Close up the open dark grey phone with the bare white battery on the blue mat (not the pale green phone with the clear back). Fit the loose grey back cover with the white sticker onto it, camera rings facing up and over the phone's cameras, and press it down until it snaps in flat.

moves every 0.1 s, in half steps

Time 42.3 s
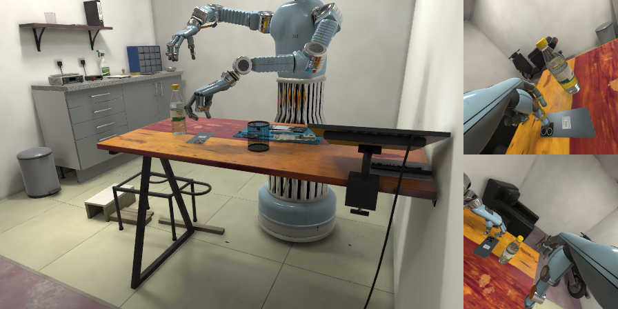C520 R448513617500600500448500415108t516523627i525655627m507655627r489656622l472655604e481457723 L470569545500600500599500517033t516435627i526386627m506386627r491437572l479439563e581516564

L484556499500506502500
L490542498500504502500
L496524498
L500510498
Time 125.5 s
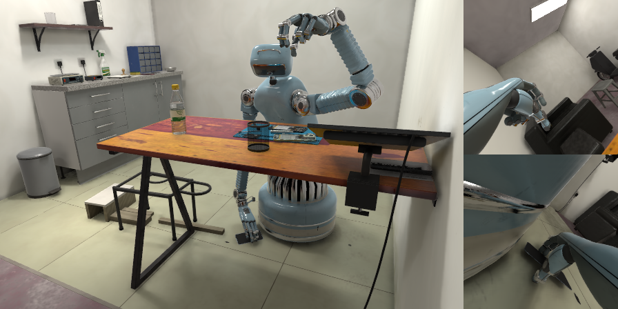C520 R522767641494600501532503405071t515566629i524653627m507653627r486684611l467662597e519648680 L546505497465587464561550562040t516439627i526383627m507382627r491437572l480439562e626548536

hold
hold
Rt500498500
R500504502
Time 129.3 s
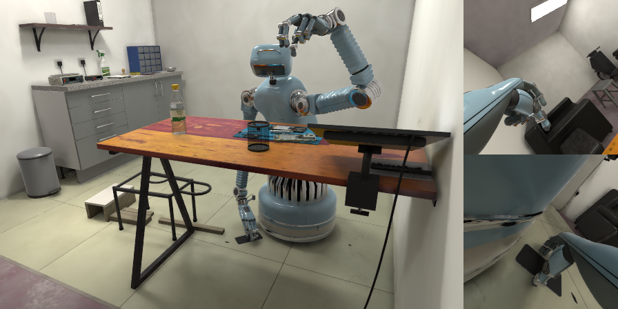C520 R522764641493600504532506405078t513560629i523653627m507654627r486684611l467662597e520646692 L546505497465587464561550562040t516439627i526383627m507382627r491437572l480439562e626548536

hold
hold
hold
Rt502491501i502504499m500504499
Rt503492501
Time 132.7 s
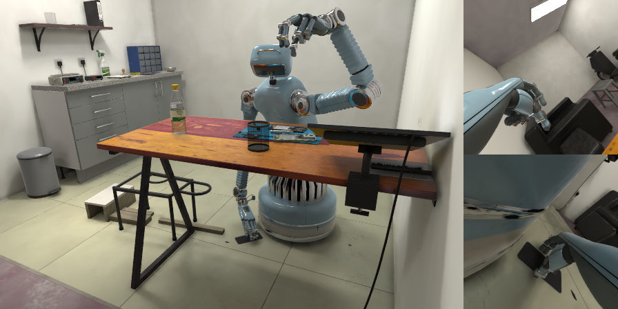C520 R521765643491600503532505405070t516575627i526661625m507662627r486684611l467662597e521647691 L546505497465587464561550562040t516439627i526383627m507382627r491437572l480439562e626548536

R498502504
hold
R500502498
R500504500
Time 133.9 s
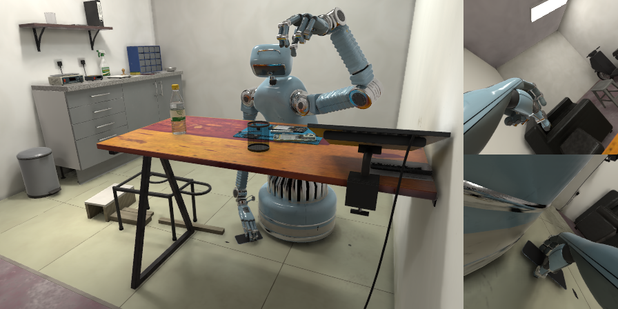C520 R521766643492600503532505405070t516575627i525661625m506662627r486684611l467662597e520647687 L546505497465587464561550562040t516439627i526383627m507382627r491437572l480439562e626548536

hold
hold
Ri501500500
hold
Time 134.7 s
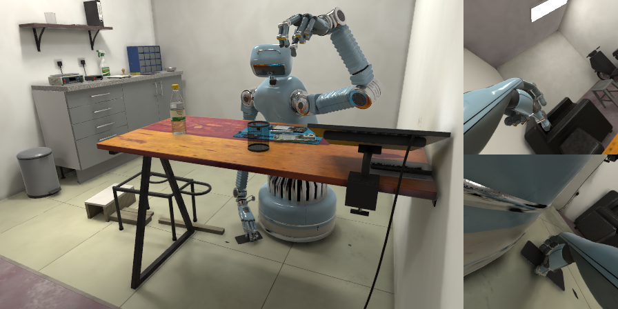C520 R521766643492600502532505405064t517582625i526661625m506662627r486684611l467662597e520647686 L546505497465587464561550562040t516439627i526383627m507382627r491437572l480439562e626548536

Rt501507497
Rt501508497
Rt501508496
Rt501507497
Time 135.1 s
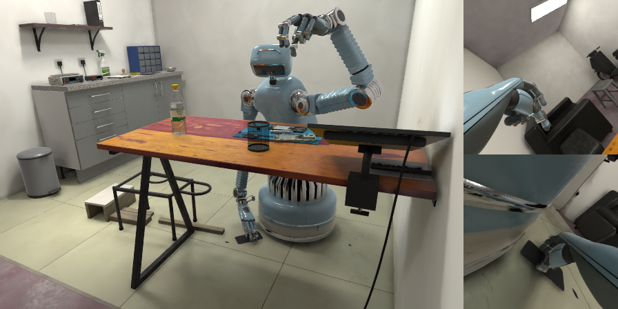C520 R521766643492600502532505405055t518590622i526661625m506662627r486684611l467662597e520647686 L546505497465587464561550562040t516439627i526383627m507382627r491437572l480439562e626548536

Rt502507497
Rt501504498
Rt501502499
hold
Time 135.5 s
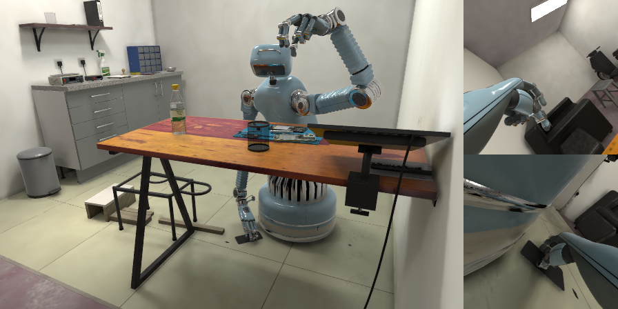C520 R521766643492600502532505405049t519596619i526661625m506662627r486684611l467662597e520647686 L546505497465587464561550562040t516439627i526383627m507382627r491437572l480439562e626548536

Rt500499500
Rt499497501
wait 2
Rt500497501
Rt500497501
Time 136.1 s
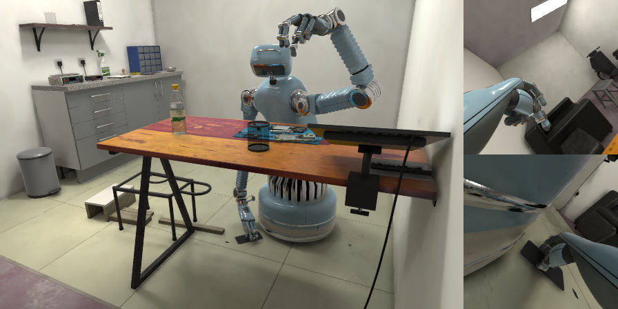C520 R521766643492600502532505405052t519593620i526661625m506662627r486684611l467662597e520647686 L546505497465587464561550562040t516439627i526383627m507382627r491437572l480439562e626548536

hold
Rt500497501
Rt500497501
hold
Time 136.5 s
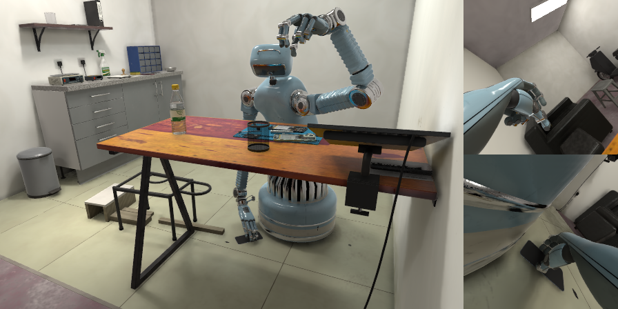C520 R521766643492600502532505405056t519590621i526661625m506662627r486684611l467662597e520647686 L546505497465587464561550562040t516439627i526383627m507382627r491437572l480439562e626548536

Rt499497501
Rt499497501m500501500
Rt499497501m500501500
Rt499497501m500500501
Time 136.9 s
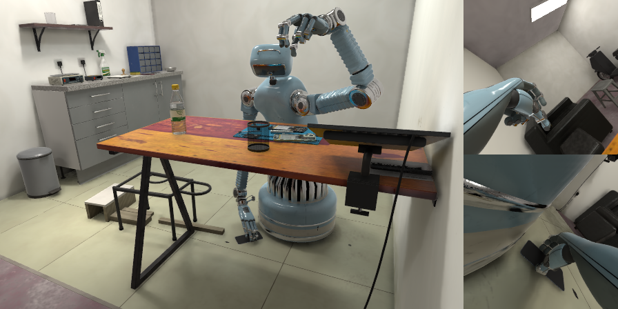C520 R521766643492600502532505405059t518586622i526661625m506662627r486684611l467662597e520647686 L546505497465587464561550562040t516439627i526383627m507382627r491437572l480439562e626548536

Rt500497501m500500501
R500502500t500497501m500500501
R500500500t500497501m500501500
R500498502t499497501
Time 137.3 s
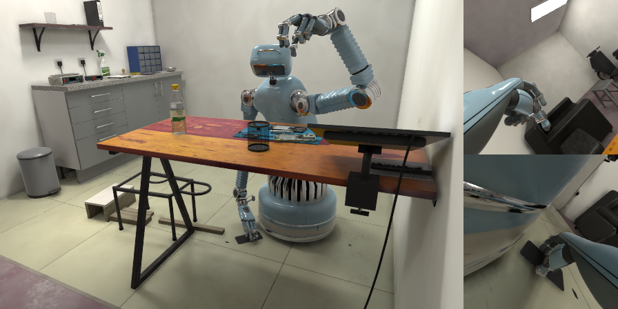C520 R521766643492600503532505405063t517583624i526661625m506662627r486684611l467662597e520647687 L546505497465587464561550562040t516439627i526383627m507382627r491437572l480439562e626548536

R500496502t499497501
R500496500t499497501
R500496498
R500496500
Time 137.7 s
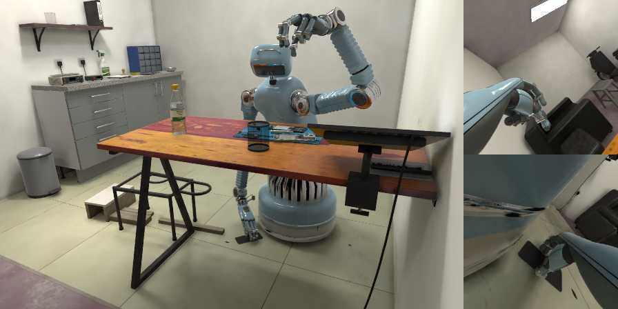C520 R521765643491600503532506405066t516579625i526661625m506662627r486684611l467662597e520647691 L546505497465587464561550562040t516439627i526383627m507382627r491437572l480439562e626548536

hold
hold
hold
R498500498500504500500
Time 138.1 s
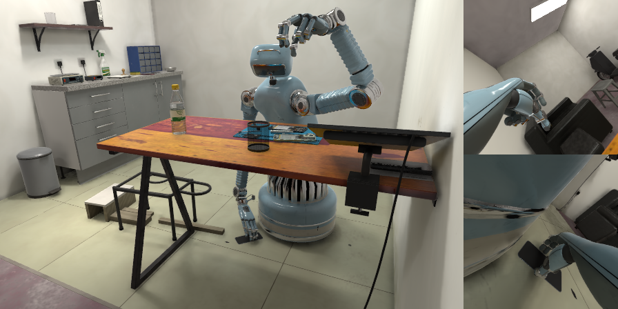C520 R521765643491600504532506405067t516579625i526661625m506662627r486684611l467662597e520646691 L546505497465587464561550562040t516439627i526383627m507382627r491437572l480439562e626548536

R494500496500508500500
hold
hold
R500502500
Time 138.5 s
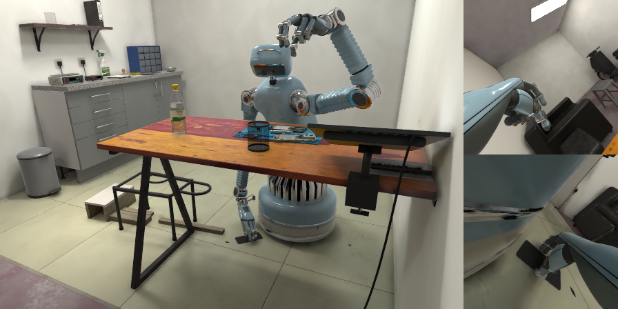C520 R520765643492600504528506404067t516579625i526661625m506662627r486684611l467662597e521646691 L546505497465587464561550562040t516439627i526383627m507382627r491437572l480439562e626548536

R500504500
R500504500
R500504500
R500504500
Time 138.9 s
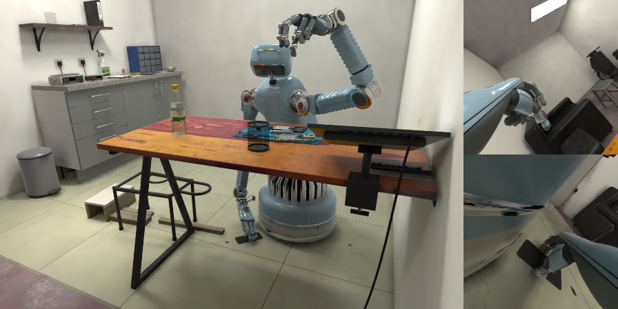C520 R520766643491600504528506404067t516579625i526661625m506662627r486684611l467662597e521647689 L546505497465587464561550562040t516439627i526383627m507382627r491437572l480439562e626548536

R500504500
R500504500
R500504500
hold
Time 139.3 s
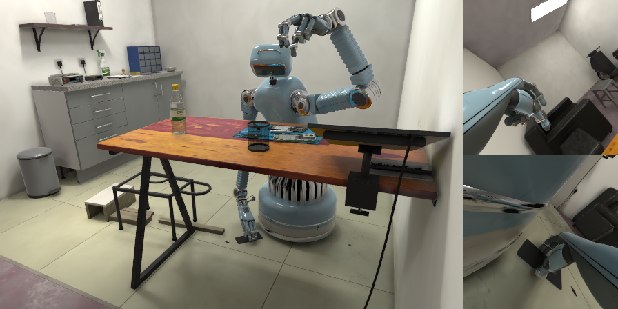C520 R520766643492600503528505404067t516579625i526661625m506662627r486684611l467662597e520647687 L546505497465587464561550562040t516439627i526383627m507382627r491437572l480439562e626548536

R500504500
hold
hold
R500500500
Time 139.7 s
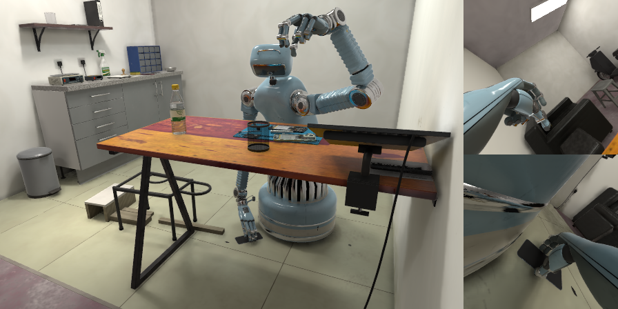C520 R520766643492600503528505404067t516579625i526661625m506662627r486684611l467662597e520647686 L546505497465587464561550562040t516439627i526383627m507382627r491437572l480439562e626548536

R500496500
R500492500
R500490500
hold
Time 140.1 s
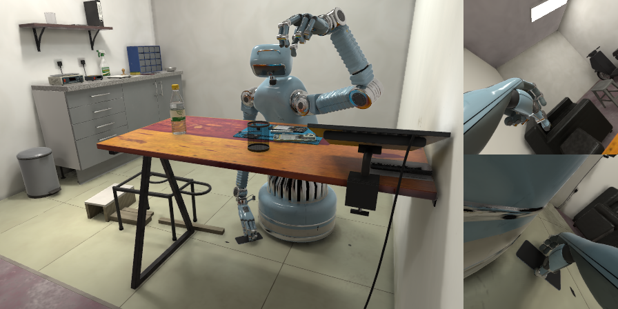C520 R520765643492600504528506404067t516579625i526661625m506662627r486684611l467662597e521646692 L546505497465587464561550562040t516439627i526383627m507382627r491437572l480439562e626548536

hold
R500498500
Rt500501500
hold
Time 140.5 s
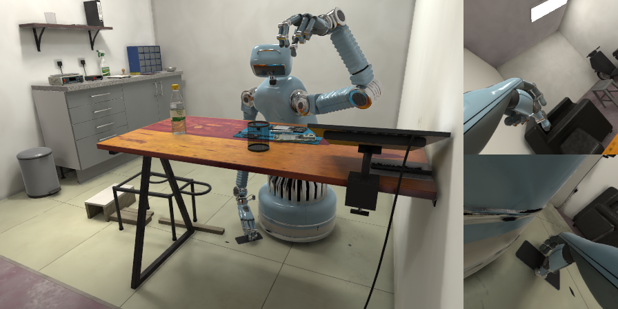C520 R520765643491600504528506404067t516579625i526661625m506662627r486684611l467662597e521646693 L546505497465587464561550562040t516439627i526383627m507382627r491437572l480439562e626548536

Rt502492502i500505497m499506497
Rt502491503m499506498
Rt502491503i500505498m499506498
Rt501491502i500503499m500506497
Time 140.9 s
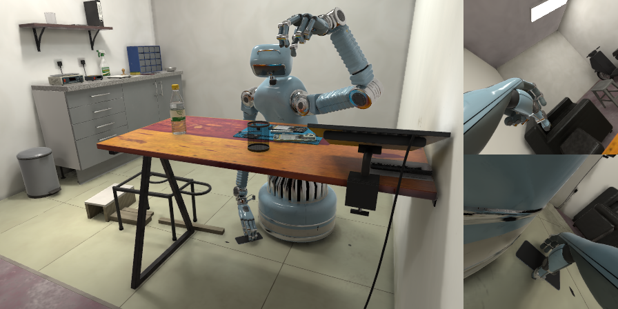C520 R520765643491600504528506404080t518571628i526666622m506668625r486684611l467662597e521646693 L546505497465587464561550562040t516439627i526383627m507382627r491437572l480439562e626548536

Rt500501500m500506497
Rt496497500i500502499m500506497
Rt498507498i500502499m500505497
Rt498507498i500502499m500505497
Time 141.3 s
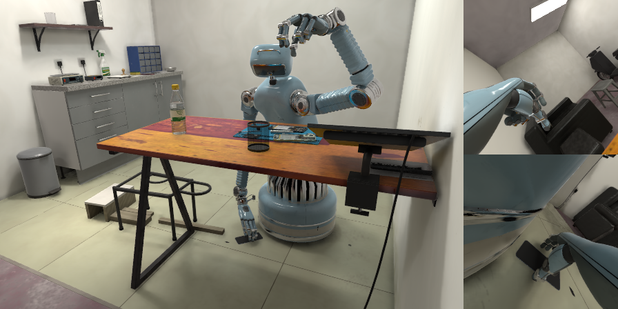C520 R520765643491600504528506404086t516571627i526669621m506676621r486684611l467662597e521646693 L546505497465587464561550562040t516439627i526383627m507382627r491437572l480439562e626548536

Rm500504498
Rt500507498i500502499
Rt501506498i500501500
Rt501506498m500502500
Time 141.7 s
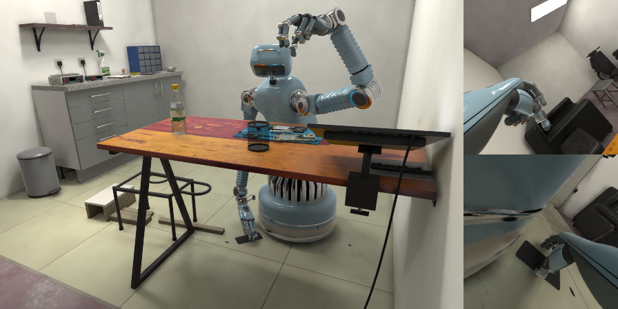C520 R520765643491600504528506404079t516579625i526671620m506679619r486684611l467662597e521646693 L546505497465587464561550562040t516439627i526383627m507382627r491437572l480439562e626548536

Rt501506498
Rt501506498
R500500502500502500500t501506498m500502500
R500500504500502498500t501505499
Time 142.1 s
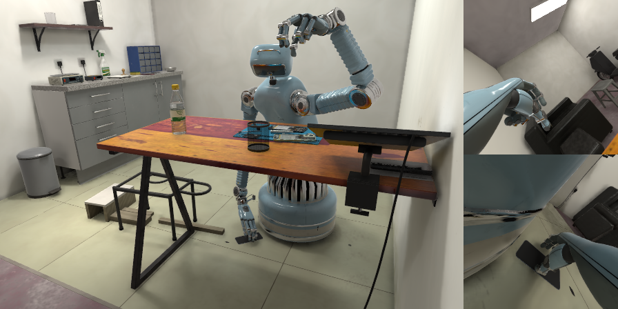C520 R520765643492600504527506404074t518587623i526670621m506682619r486684611l467662597e521646693 L546505497465587464561550562040t516439627i526383627m507382627r491437572l480439562e626548536

R502502506500504496500t500503499m500502499
R502502506500504496500t500501500m500502499
R502502506502504496500t499498501m500502499
R500500506502504496500
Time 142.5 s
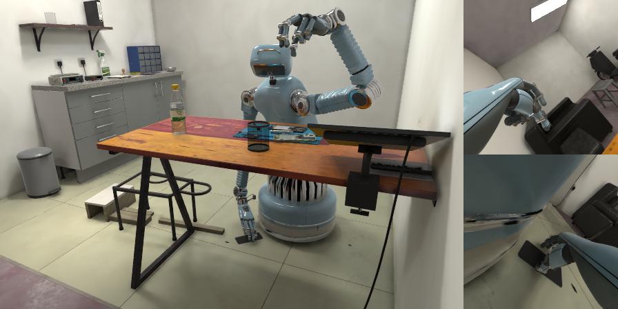C520 R521765644495600505525506403074t517587623i526670621m506685618r486684611l467662597e521646692 L546505497465587464561550562040t516439627i526383627m507382627r491437572l480439562e626548536

R500500506500504496500t499497501m500502500
R500502506500504496500t500497501
R500502504500504496500m500502500
R500502504t500497501m500502499
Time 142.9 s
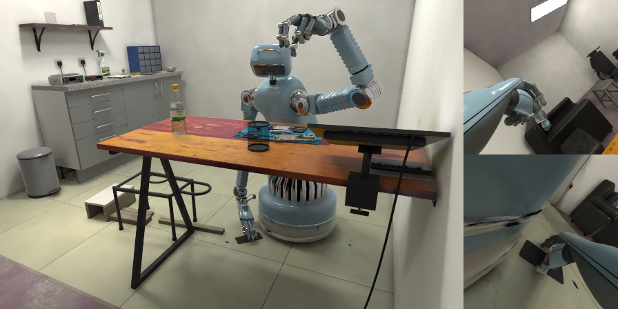C520 R521765646498600505522506403078t517584624i526670621m506687618r486684611l467662597e521647691 L546505497465587464561550562040t516439627i526383627m507382627r491437572l480439562e626548536

R500500502t499497501m500503499
Rt499497501
Rt499497501m500502499
Rm500502499
Rt500501500m500502499
Rm500502499
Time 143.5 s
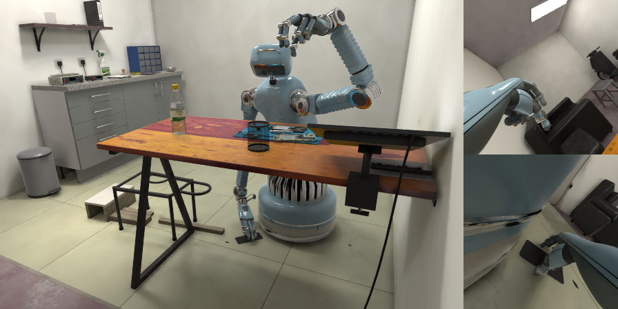C520 R521765646498600505522506403084t516581626i526670621m506691616r486684611l467662597e521647691 L546505497465587464561550562040t516439627i526383627m507382627r491437572l480439562e626548536

Rm500502499
Rm500502499
Rm500502499
Rm500502499
Rt500501500m500502499
Rt501502500m500502499
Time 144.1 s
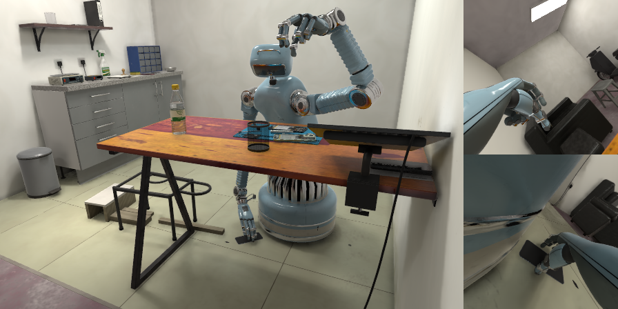C520 R521765646498600505522506403084t517583625i526670621m506695614r486684611l467662597e521647691 L546505497465587464561550562040t516439627i526383627m507382627r491437572l480439562e626548536

Rt501503499m500502499
Rt501504499m500502499
Rm500502499
Rt500501500m500502499
Rm500502498
Rt500501500m500502498
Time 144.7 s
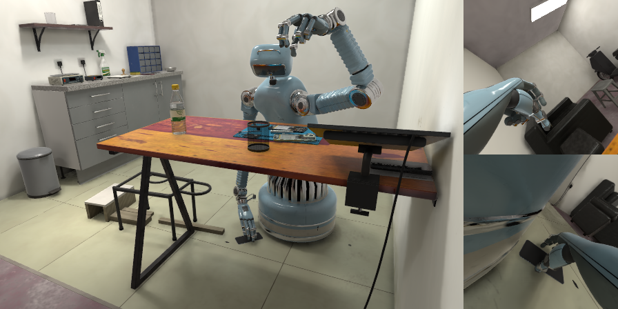C520 R521765646498600505522506403082t517586624i526670621m506699612r486684611l467662597e521647691 L546505497465587464561550562040t516439627i526383627m507382627r491437572l480439562e626548536

R500500500502500500500t500503499
R500502500
R500502500502500500500t501503499m500501500
R500500498504502500500t500501500
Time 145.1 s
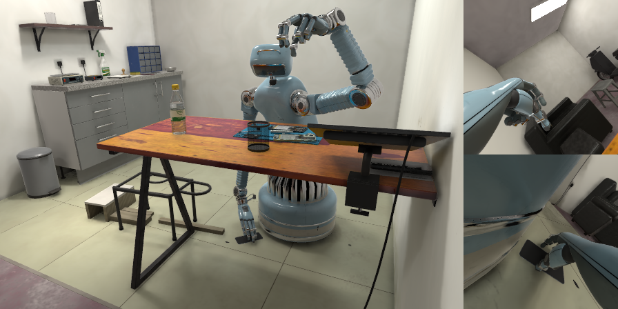C520 R521766646498600507522507403080t518590623i526670621m506701611r486684611l467662597e521647691 L546505497465587464561550562040t516439627i526383627m507382627r491437572l480439562e626548536

Rl499501498
R502502500502500500500t500499500
R502502500l499502498
Rt500499500l500502498
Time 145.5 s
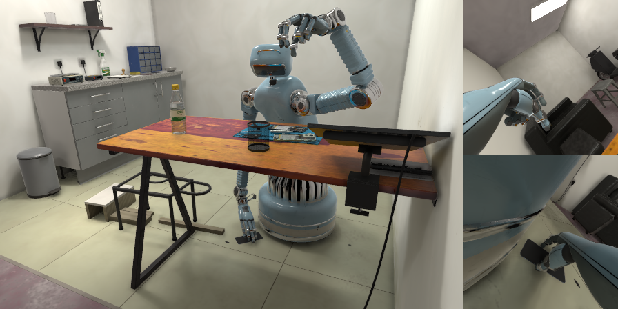C520 R521766646498600509522509403080t518589623i526670621m506701611r486684611l467662597e521646692 L546505497465587464561550562040t516439627i526383627m507382627r491437572l480439562e626548536

Rt501503499
Rl500502497
Rl500502497
R500502500t500500499
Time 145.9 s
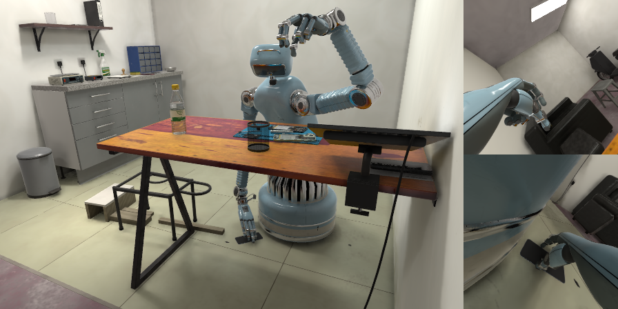C520 R521766646498600509522509403078t519592622i526670621m506701611r486684611l467662597e521646692 L546505497465587464561550562040t516439627i526383627m507382627r491437572l480439562e626548536

R500504500498500500500t499499500l501503497
R500504498l501503497
R500504500t500501500
R500504500l500502497
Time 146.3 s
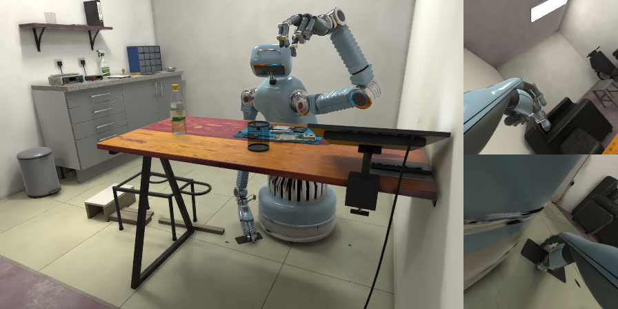C520 R521767646498600508522508403078t518592622i526671620m506701611r486684611l468665594e521647689 L546505497465587464561550562040t516439627i526383627m507382627r491437572l480439562e626548536

R500504500t501501500l500502497
Rl500503497
R500504500t500499500
hold
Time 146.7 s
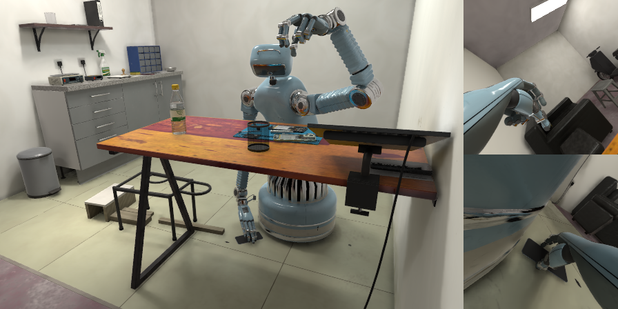C520 R521768646498600507522508403078t519592622i526671620m506701611r486684611l468667591e520647686 L546505497465587464561550562040t516439627i526383627m507382627r491437572l480439562e626548536

Rl500501499
Rt499497501i500498501
Rt500501500
Ri501498501l500501499
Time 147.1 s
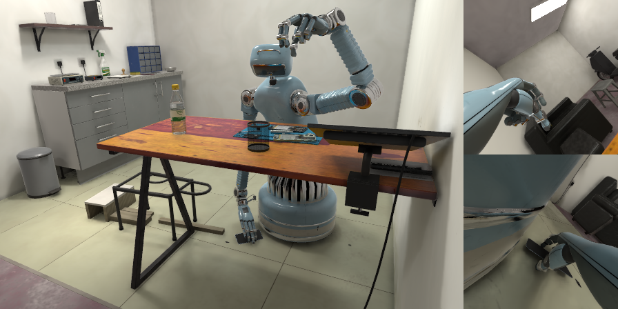C520 R521768646498600507522508403079t518590622i526671620m506701611r486684611l468668589e520647686 L546505497465587464561550562040t516439627i526383627m507382627r491437572l480439562e626548536

Rl500501498
R500502500504500502500t500500499i501498502
Rt500499500i500498502l500502497
Ri499499502l500502497
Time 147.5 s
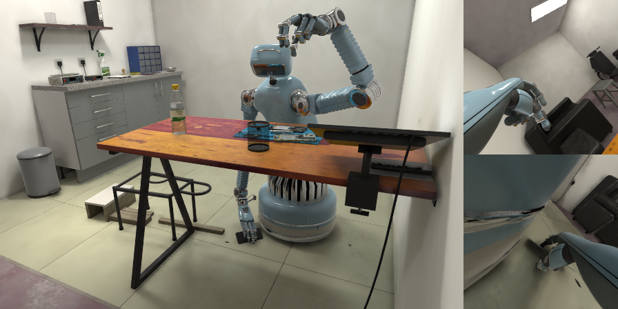C520 R521768646498600508521509403078t518592621i527670621m506701611r486684611l468667591e521647687 L546505497465587464561550562040t516439627i526383627m507382627r491437572l480439562e626548536

Rt500501500i498499501l500502497
R500502500l500502497
Rt500501500l500502497
R498502500502500500500l500502497
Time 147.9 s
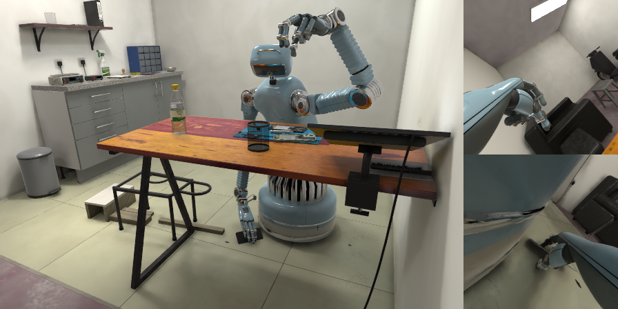C520 R521767645498600508522509403077t518592622i525670621m506701611r486684611l468667592e521647688 L546505497465587464561550562040t516439627i526383627m507382627r491437572l480439562e626548536

Rt500499501l500502497
Rl500502497
Rt501506497l500502497
Rt501506497
